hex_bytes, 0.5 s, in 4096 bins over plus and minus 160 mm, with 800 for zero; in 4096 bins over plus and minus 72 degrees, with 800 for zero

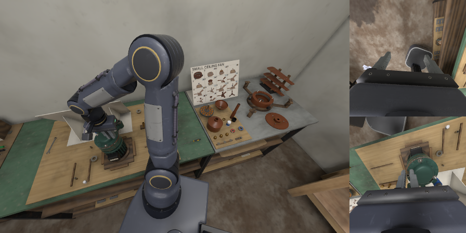R -295 525 301, 1 100 0, -99 1 -13, 10. L -545 468 -355, 1 100 1, -3 -1 100, 92. Base. Head -76 52. Camera 793, 0 78 62, 100 0 0

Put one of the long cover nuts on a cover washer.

91C9C97FA7FB808727FEF8017FB80280080080029A800800800800800
